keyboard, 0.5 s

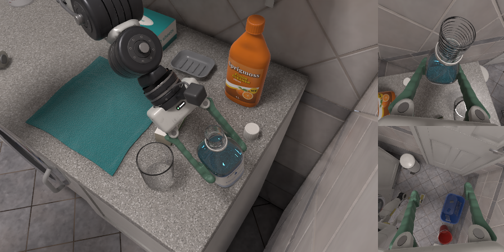R -707 242 -416, 37 92 -17, -14 -12 -98, 124. L 53 496 275, 59 70 -39, -73 26 -64, 68. Camera 637, -2 81 58, 100 2 0

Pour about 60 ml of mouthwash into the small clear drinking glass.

L> a7 r3 w12 i10 e15 l10 x3
